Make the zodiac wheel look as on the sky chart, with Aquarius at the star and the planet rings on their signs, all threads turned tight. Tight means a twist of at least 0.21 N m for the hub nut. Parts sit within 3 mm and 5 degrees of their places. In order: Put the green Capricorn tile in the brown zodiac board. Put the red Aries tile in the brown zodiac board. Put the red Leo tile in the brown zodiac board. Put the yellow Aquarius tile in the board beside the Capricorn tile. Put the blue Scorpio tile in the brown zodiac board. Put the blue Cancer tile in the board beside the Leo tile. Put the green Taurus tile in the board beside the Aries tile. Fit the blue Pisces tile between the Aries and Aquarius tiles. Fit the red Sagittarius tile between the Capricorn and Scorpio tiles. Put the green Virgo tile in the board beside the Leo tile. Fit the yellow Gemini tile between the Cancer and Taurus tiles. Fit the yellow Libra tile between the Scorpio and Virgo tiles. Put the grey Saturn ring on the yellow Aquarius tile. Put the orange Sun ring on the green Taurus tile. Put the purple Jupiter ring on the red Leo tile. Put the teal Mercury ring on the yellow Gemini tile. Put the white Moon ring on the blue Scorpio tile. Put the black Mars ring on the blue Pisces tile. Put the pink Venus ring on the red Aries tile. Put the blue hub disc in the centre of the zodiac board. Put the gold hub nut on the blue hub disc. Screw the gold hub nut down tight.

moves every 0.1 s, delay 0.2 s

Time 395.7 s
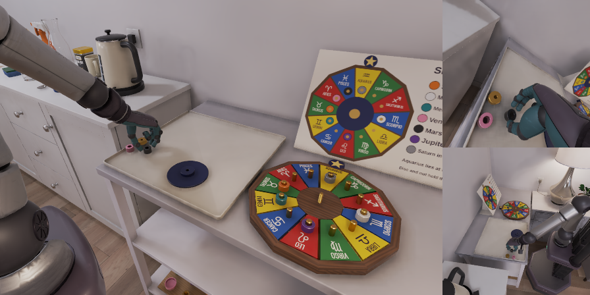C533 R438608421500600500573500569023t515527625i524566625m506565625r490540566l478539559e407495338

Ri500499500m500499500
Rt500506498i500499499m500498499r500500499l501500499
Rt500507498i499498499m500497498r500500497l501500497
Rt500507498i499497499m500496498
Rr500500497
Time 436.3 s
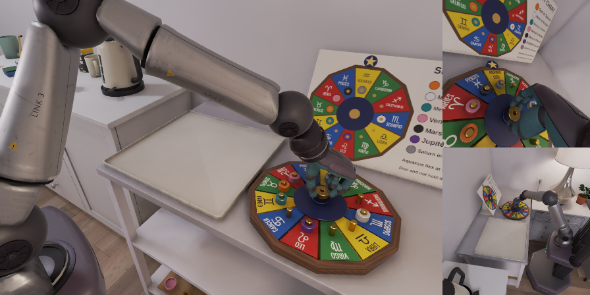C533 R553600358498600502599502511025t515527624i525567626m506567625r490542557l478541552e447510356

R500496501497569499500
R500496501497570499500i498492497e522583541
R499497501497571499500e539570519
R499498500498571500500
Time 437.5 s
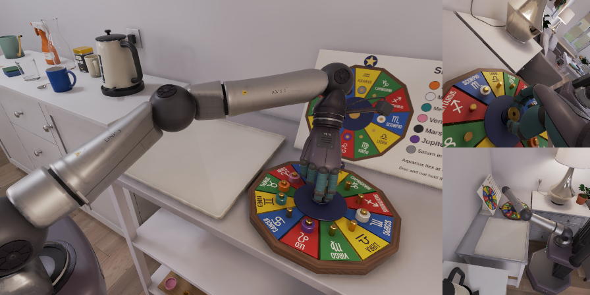C533 R553600358501600500464500407025t515526624i525565625m506566625r490542557l478541552e472558377

Rt501506499i498495499m500498499
R499499499500498500500t500503500i499498500m500499500
R499499499500494500500t500499500i500501500m500501500
R499499500500477500500t500498500i501503500m500503500
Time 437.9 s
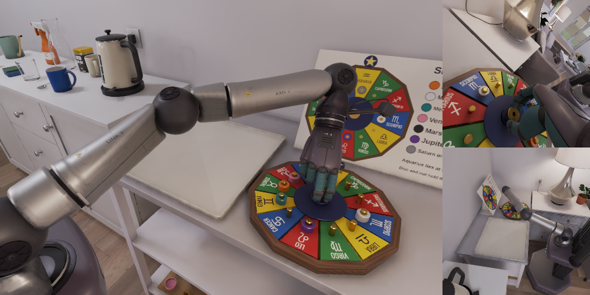C533 R553600358500600500462500408025t516525624i525565625m506566625r490542557l478541552e474558376

R500500500500457500500t500496500i501505500m500505500
R499499500500440500500t500496500m500505500
R498499499500432500500t500498500m500503500e433474533
R498499499499429499500i499502500m500502500r500500503l500500502
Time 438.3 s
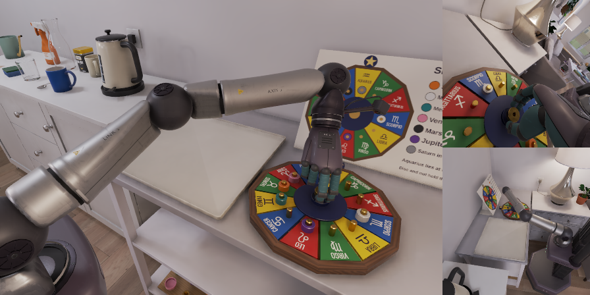C533 R553600358500600501481501402031t516523625i525568625m506569625r490542557l478541552e468557380

R498499499499428499500r500500504l500499503
R498499499499427498500t499501500r500499503
R498500498499427498500i499501500r500497504l501498504
R498501498499430498500r500498505e491417440
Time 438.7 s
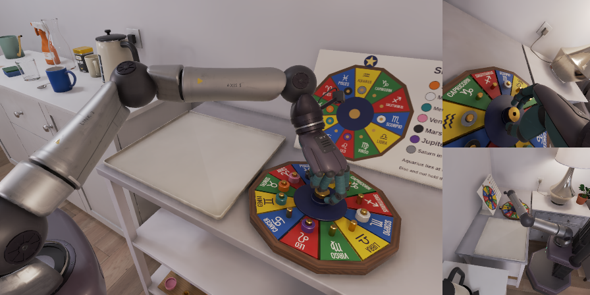C533 R553600359499600502553502416036t516521625i525572626m506572625r490542559l478541554e448546388

R499501499499433498500l501499503
R499500500500436498500
R500497500500438498500r500500501l500500502e528446404
R500494501501438498500
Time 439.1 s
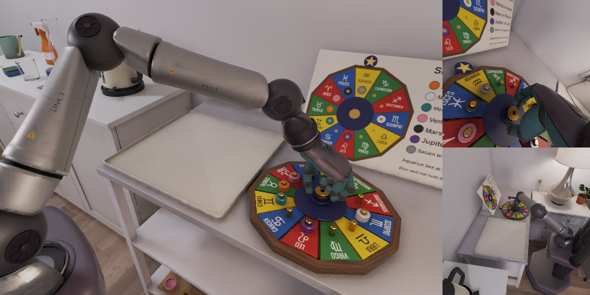C533 R553601358497600500599503486036t515521625i524572626m506572625r490540565l479539558e445515365

R500493501501435498500e535483425
R500493501502431498500e540499440
R501494500503429498500e545512454
R501496500503428499500e550523465
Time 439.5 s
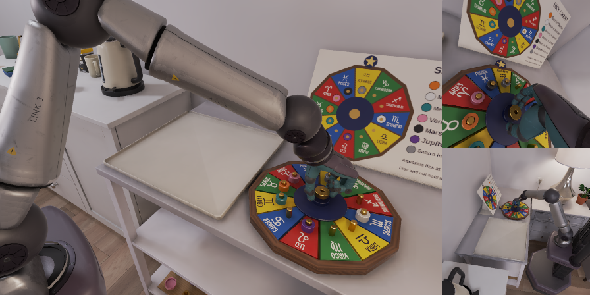C533 R552601358497600498590503544036t515521625i524572626m506572625r490540566l479539559e453507345

R501497499503427499500e553533474
R500498499503427500500
R499498498502427501500
R499499498501427501500
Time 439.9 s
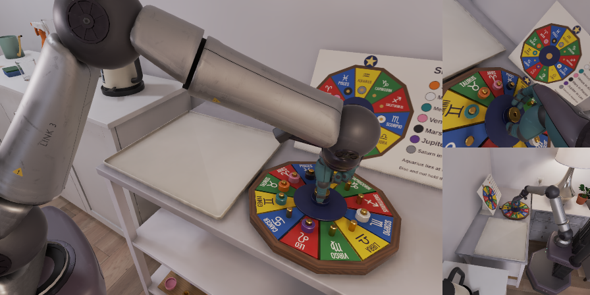C533 R553600359500600498532502595036t515521625i524572626m506572625r490540566l479539560e467512333

R499499497501428501500
R499499497501433501500
R499499497501452502500
hold
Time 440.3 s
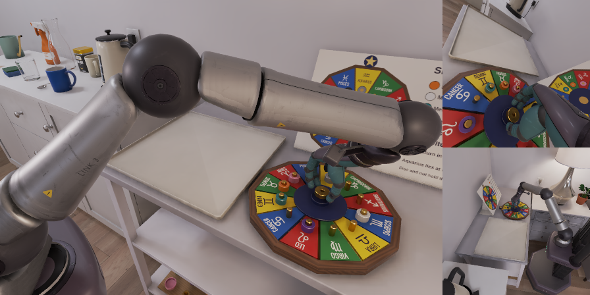C533 R553600359501600499454501589036t515521625i524572626m506572625r490540566l479539560e483528330

R498499498500489501500
hold
hold
hold
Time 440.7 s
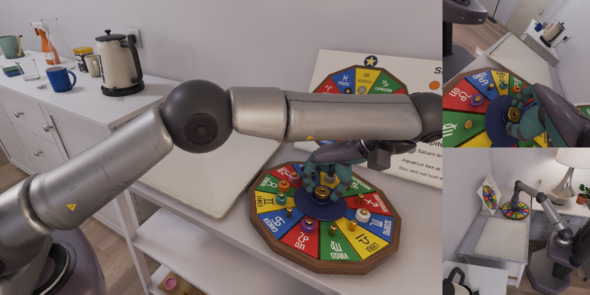C533 R553600358500600500423500563036t515521625i524572626m506572625r490540566l479539560e491540331

Rt500502500i500498500m500499500
R500500501500501500500t500506500i500494500m500495500
R500501501
Rt500505500i500494500m500495500
R500500500500502500500t500500499i500494500m500495500
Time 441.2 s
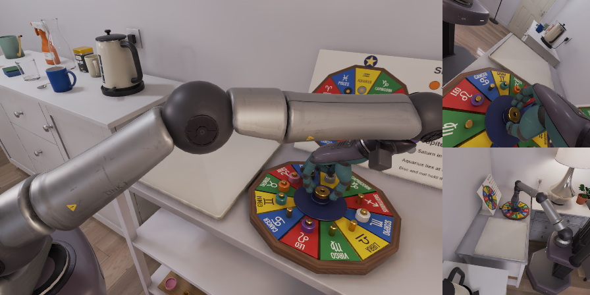C533 R553600358500600500422500563032t515523625i524570626m506571625r490540566l479539560e491540331

R499500500500503500500t500504499i500498499m500499499
R499500500500506500500t500509498i499497499m500498499r500501498l500501498
R499499499500511500500r500500497l501500497
R499499500500520500500m500497499l501500497e489480499
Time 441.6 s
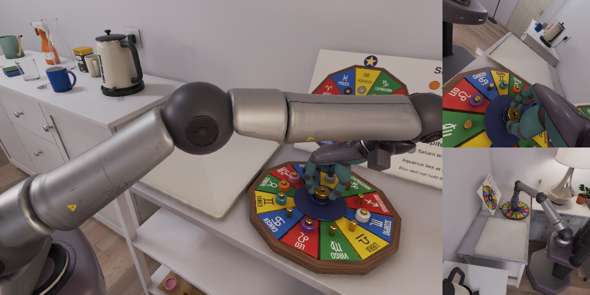C533 R553600359500600500424500564027t515525624i524566626m506567625r490540566l479539560e491540331

R499499500500536499500i499496499r500500497l501500498
R499499500500551499500t502507499r500500497l500500498
R499499500500562499500l500500498
R499499500500567500500r500500497l500500498
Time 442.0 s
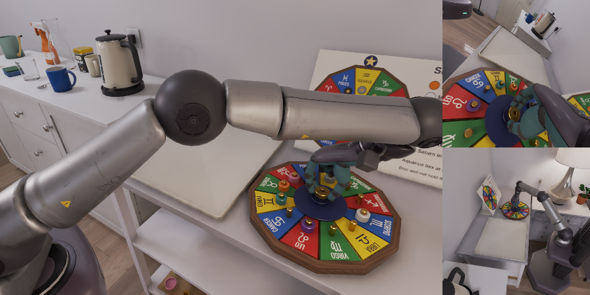C533 R553600359500600500443500582025t514526624i524566626m506567625r490540562l479539556e485530330

R499499500500569500500e450451508
R499499499500570499500
R499499499500570499500m500499500r499501499l500501499
R499499499500570499500
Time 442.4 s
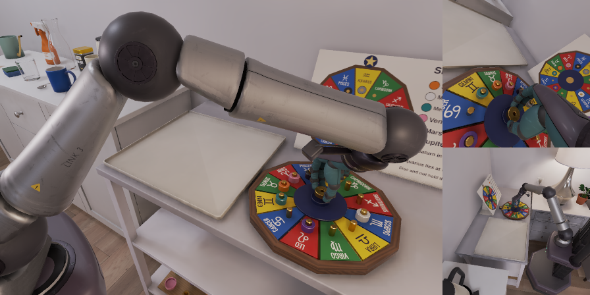C533 R553600359499600499512501599025t514525625i524566625m506566625r491540559l479539554e471514331

R499499499500568499500
R499499499500566499500t503509498r500501499l500501499e456491546
R499499499499563499500
R499499500499562498500
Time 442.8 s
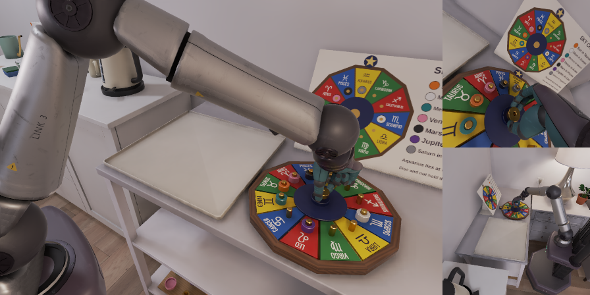C533 R553600358498600500578502563025t514526625i524566625m506567625r490541558l478540553e456506340

R500499500499561498500e464539593
R500498501499562498500t501506499m500497499r500501500
R500496501498563498500
R500496502498565499500
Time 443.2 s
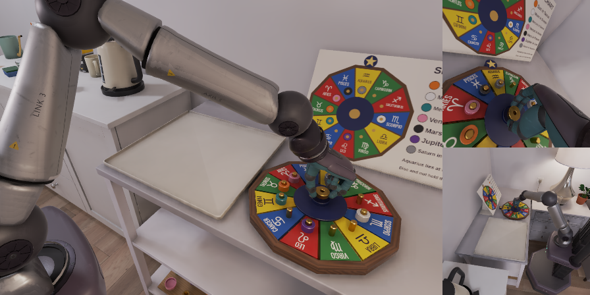C533 R553601358498600501600502508025t516527624i524568626m506567625r490542558l478541552e447511358

R500496502497567499500
R500496501497569499500
R500497501497570500500e540567516
R500498500498571500500
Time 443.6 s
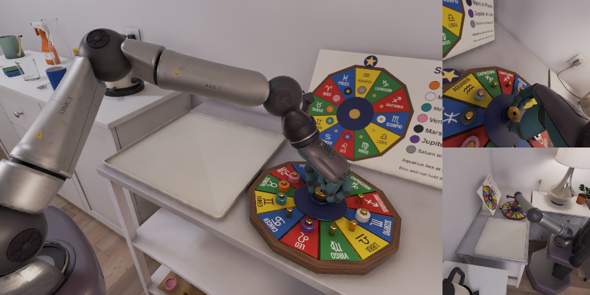C533 R553601358499600502581502441025t515526625i524567626m506566625r490542558l478541552e443534384

R499500500498570501500
R499500499499570501500
R498500499499562502500t503508498
R498500499499542502500e549516467
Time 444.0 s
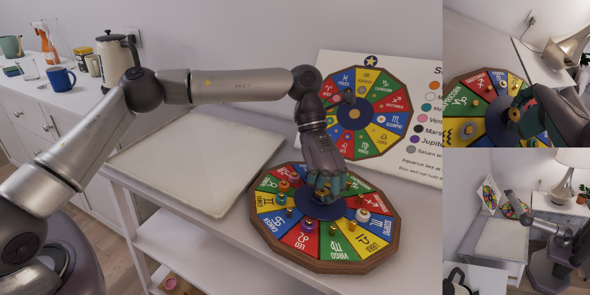C533 R553600359501600502517501401026t514526625i524566626m506567625r490542558l478541552e457552386

R498499499499522502500
hold
hold
hold
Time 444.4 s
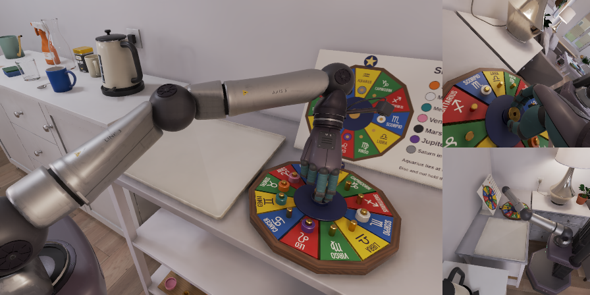C533 R553600358501600500464501407025t514526624i524566626m506567625r490542558l478541552e473557376

R499499500500497501500t502506499m500498499
R499499500500491501500t501503500i500499500m500499500
R499500500500473500500t500499500i500501500m500501500
R499500500500454500500t499497500i500503500m500503500
